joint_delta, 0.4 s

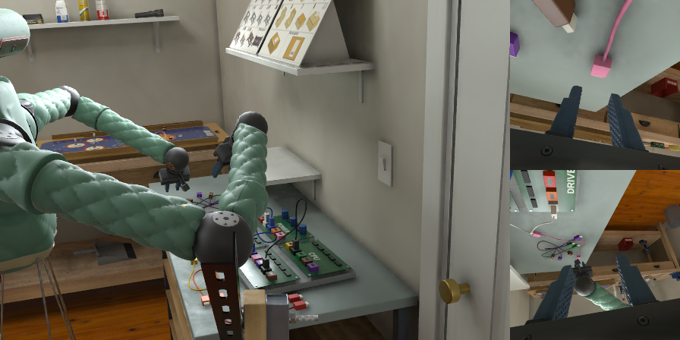R joints 70 39 -68 113 -72 70 137, 653 25 277, -24 66 -71, -94 -35 -1, 49. L joints 87 77 -114 115 -133 98 -41, 591 639 54, -3 68 -73, -100 -5 0, 31. Torso joints 776. Base. Camera 262 -1561 745, 28 92 -28, 95 -31 -5

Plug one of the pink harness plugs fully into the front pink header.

L473485495483490479519500 B500500500
